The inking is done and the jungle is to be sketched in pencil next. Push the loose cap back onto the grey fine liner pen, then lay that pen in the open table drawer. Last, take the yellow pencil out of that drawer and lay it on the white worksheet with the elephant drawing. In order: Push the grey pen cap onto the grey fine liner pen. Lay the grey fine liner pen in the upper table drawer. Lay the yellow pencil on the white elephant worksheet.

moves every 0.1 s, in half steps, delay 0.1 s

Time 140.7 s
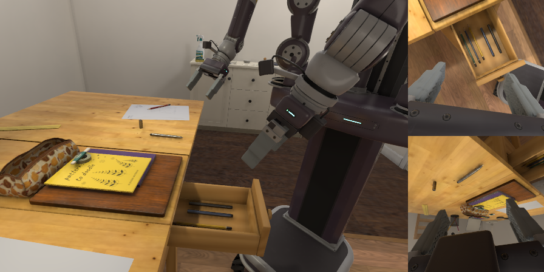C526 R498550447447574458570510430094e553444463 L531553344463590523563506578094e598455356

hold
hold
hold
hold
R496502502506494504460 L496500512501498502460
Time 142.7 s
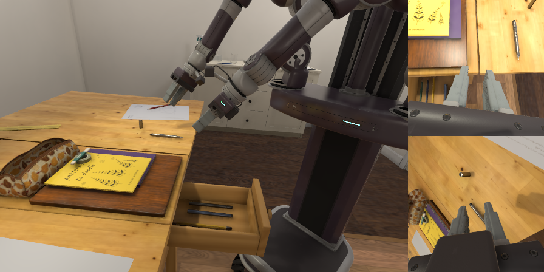C526 R468563453443581484551550570028e542462457 L496563402435576510521506598026e585473389

R468512506539444510500 L460510577503488501500
R472512505537444511500 L459510575502492499500
R472510505537442511500 L460510572501492497500
R472510505537442511500 L462510571501492497500
R472512505534444510500 L464510571502492499500
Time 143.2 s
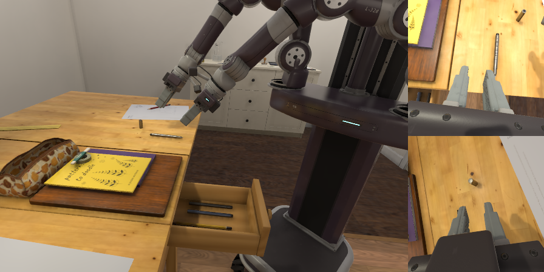C526 R459567455444581482500522598028e536468459 L485567421437577505512504599026e574479402

R474514504532448509500 L466514566502494499500
R475520502527458508500 L469522551502496499500
R478526498520468507500e473530502 L472526533
R485526495510484504500e477526501 L481524516
R490518497503496501500 L490516506
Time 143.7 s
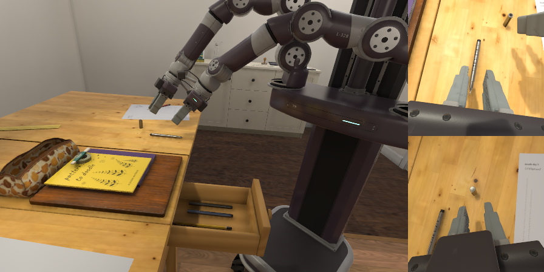C526 R452573454446582480466500594028e530475460 L477573433438578503509503600026e569492409

R497508499 L498508501
hold
hold
hold
hold
hold
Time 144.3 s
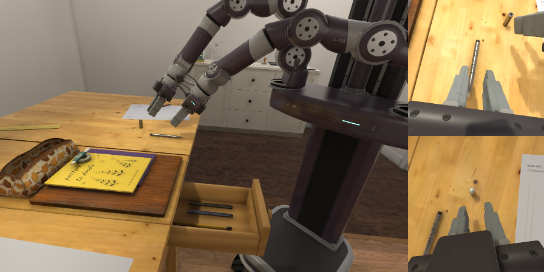C526 R451574454446582480466500594028e528476460 L476574433437578504509502600026e569494409

R504496498 L504496498
L504494498
R504496498
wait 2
R497502499 L498506501500498500500
R492508497 L491514499
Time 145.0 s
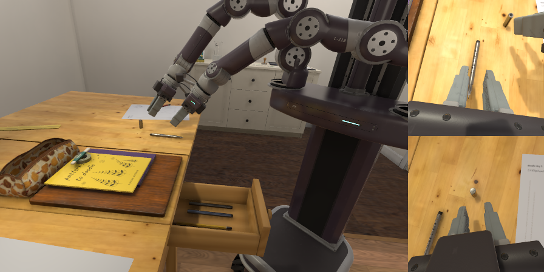C526 R451574454446582480466500594028e528476460 L476574433437578503508502600026e568494409

R482520492 L482528499
R473528487 L475538497500498500500
R471532486501500502500 L478536498
R471528486 L485530500
R477520490 L492524501
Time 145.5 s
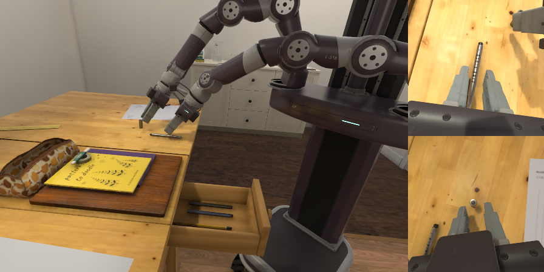C526 R444582451446582480466500594028e522484458 L470583432438578502507503600026e566509409

R482512492 L496518500
R487506494 L498512501
R494504496 L500508500
hold
hold
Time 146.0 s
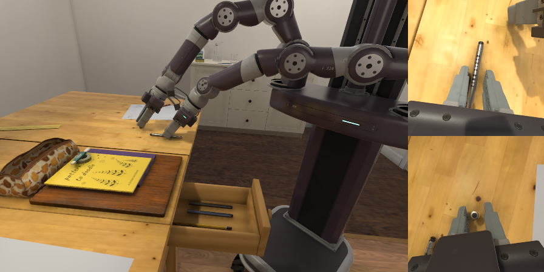C526 R440584450446582480466500594028e519487458 L469586433438578502507502600026e566514409

hold
R503498501502500499472 L502502499498500501474
hold
R502498499
L503502497
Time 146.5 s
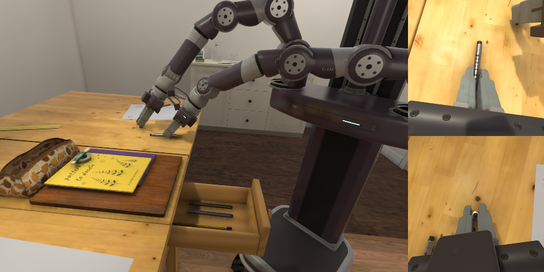C526 R440584450446582481466499594011e519487458 L469586433437578502507503600010e566515409

hold
hold
R502488499 L503490497
R502474499 L503476497
R503456497500496500500 L504452494496504500500
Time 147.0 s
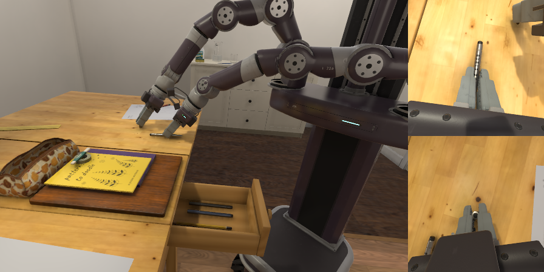C526 R440582450446582481466499594011e519485457 L469584432437578502507503600010e566513409

R503442492503492501500 L507442486487508501500
R502442478509480501500 L510448472471518503500
R503452460517468500500 L513464458456526503500
R503462449522456500500 L512476450448532504500
R503468443523448499500 L513482447444534505500
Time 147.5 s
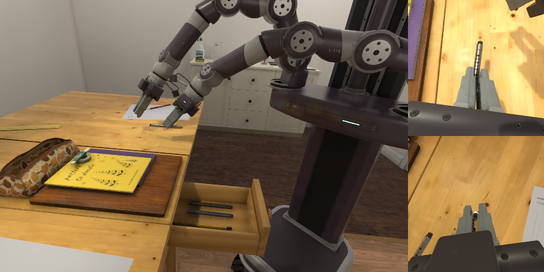C526 R441569442450584478446489583011e520474454 L471574424435576491525532591010e567499408

R503468438524446501500 L513482447442536506500
R505468438524446501500 L513482447441536504500
R507466437526448500500 L512482445439536505500
R511466437526448500500 L511482448440536507500
R523466435524452501500 L512482450442536506500
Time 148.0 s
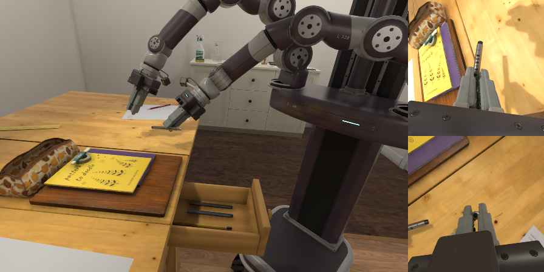C526 R442561425461589477414473543011e519468445 L474570410427563476547573549010e569491406

R537464431520456501500 L513482452442536506500
R546462427520458501500 L512482450442536506500
R549462424520458501500 L510482451442536506500
R549464424519458499500 L511480452442534506500
R550464426519458499500 L512482454442536506500
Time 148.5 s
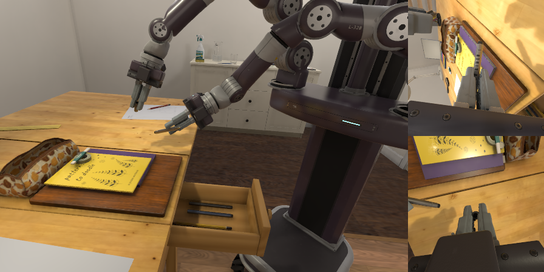C526 R454552406468593480405468500011e527461435 L477566397415546473550585487010e571488401

R550462426519460499500 L510482455441536504500
R550464426519460499500 L511482457444536505500
R550462426520460501500 L511482459446534505500
R549466428517462500500 L510486461450532505500
R547474440513470499500 L510490470461524505500
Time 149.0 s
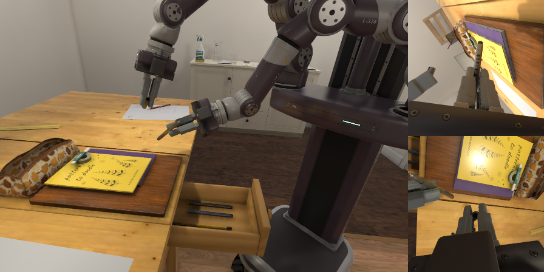C526 R468543386474596487413471460011e535456426 L479561386407531482534565432010e571486391

R542484455508478499500 L506492483476514503500
R532492472504488500500 L503494492490506502500
R523498487
L502498499500500500500
R506498498 L503498501
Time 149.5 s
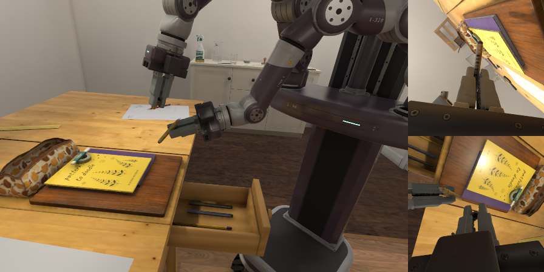C526 R475542380475596488418472450011e538455423 L480561383405528485529558424010e571486389

hold
hold
R509496496
R519494492 L502498499
R531490485
R541488479498498501500
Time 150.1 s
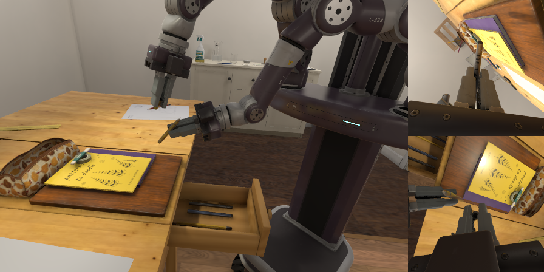C526 R477541379475596488418472450011e540454422 L480561383405528485529558424010e571486389

R547488477499498503500
R546490479499498503500
R543498483
R537506485
R534514488
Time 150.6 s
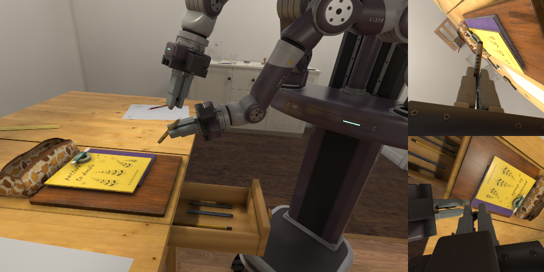C526 R488540374473595487419470450011e547451422 L480561383405528485529558424010e571486389

R529518492
R518516497
R507510501
R500510504
R496512506
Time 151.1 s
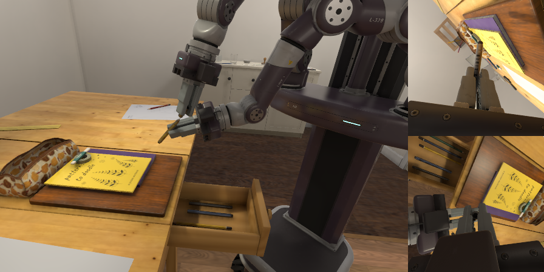C526 R493544373474596487419471450011e548451421 L480561383405528485529558424010e571486389

R496510506
hold
R501500502
hold
hold
hold
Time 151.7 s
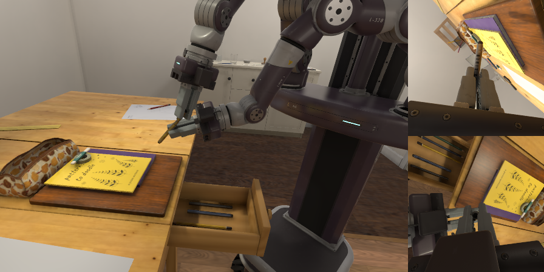C526 R491546374474596487419471450011e547452421 L480561383405528485529558424010e571486389

hold
R503500501
R503504503498498501500
R502506504
R500506504
R498508505
R497506503501500502500
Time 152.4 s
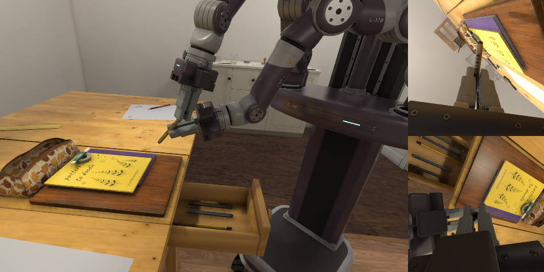C526 R491548374474595486419470449011e546453421 L480561383405528485529558424010e571486389

R497504503
R499504503
hold
hold
R503498501
R504494500
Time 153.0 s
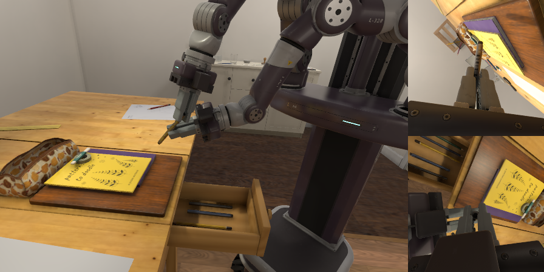C526 R490548375473595486419470449011e546453421 L480561384405529485529557423010e570486389

R506492500
R506492500
R503498501
R497504503
R497506503
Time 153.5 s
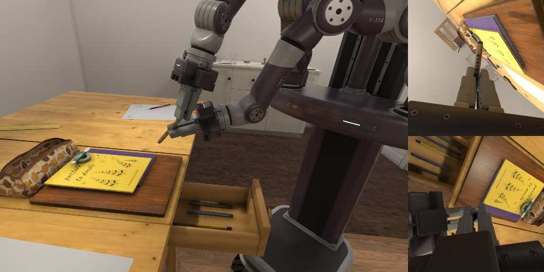C526 R491548375473595486419470449011e546452421 L480561383405528485529558424010e571486389

R497506503
hold
hold
hold
R501500502
R497504503
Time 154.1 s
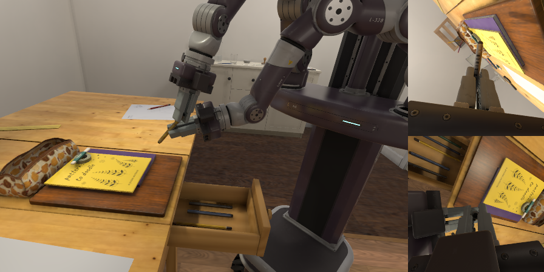C526 R490549376473595486419470449011e545453421 L480561383405528485529558424010e571486389

R494510507
R492512507
R494510507
R494510507
R496508506
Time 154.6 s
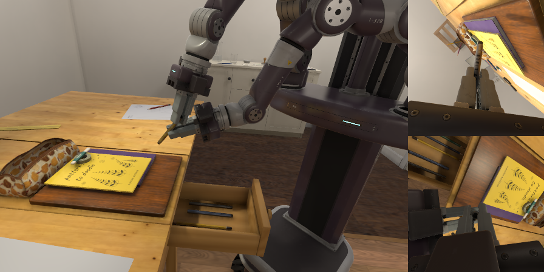C526 R488551376474595485419470449011e544454421 L479562384405529486529557423010e570486389

hold
hold
R501502502
R503500501
R504496500
R506492498
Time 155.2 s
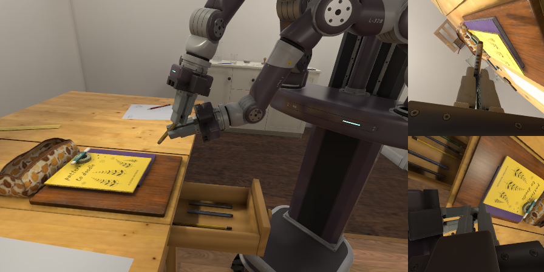C526 R489551376473595486419470449011e544454421 L480561384405528485529557423010e570486389

R506492498
R506494498
hold
hold
hold
R502496499500500500517
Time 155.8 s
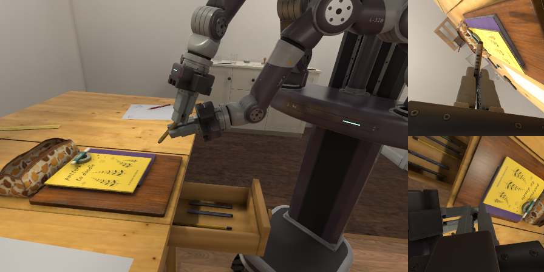C526 R489550376473595486419470449011e545453421 L480561383405527485529558424010e571486389

hold
hold
R504498500
R506492500
R508482499
